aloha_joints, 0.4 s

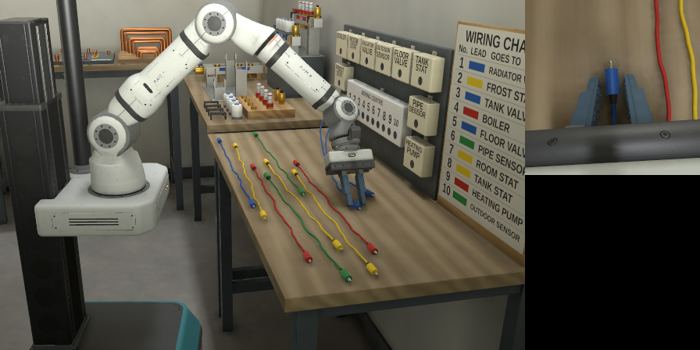R joints 9 40 91 -48 46 102, 670 -215 16, 12 -56 -82, -98 -22 1, 23. Torso joints 333. Base. Camera 417 -1463 526, 2 94 -33, 100 -2 0
[0.154, 0.699, 1.589, -0.832, 0.805, 1.777, 0.21, 0.333, 0.000, 0.000, 0.000]

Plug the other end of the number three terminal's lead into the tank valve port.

[0.154, 0.698, 1.588, -0.830, 0.806, 1.776, 0.00, 0.333, 0.000, 0.000, 0.000]
